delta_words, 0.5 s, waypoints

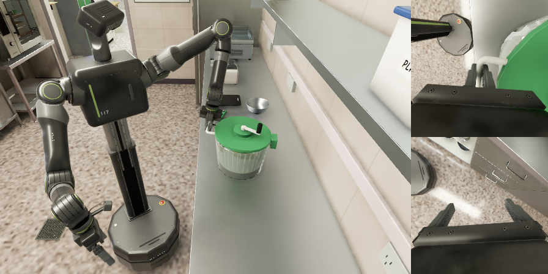R -329 789 428, 31 95 -5, 53 -22 -82, 110. L 12 771 1081, -15 99 2, 97 15 -18, 12. Camera 1888, 0 61 79, 100 0 0

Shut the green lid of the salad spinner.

R right 0 tipaway 0 L right 4 down 16 tipnear 3 close 4
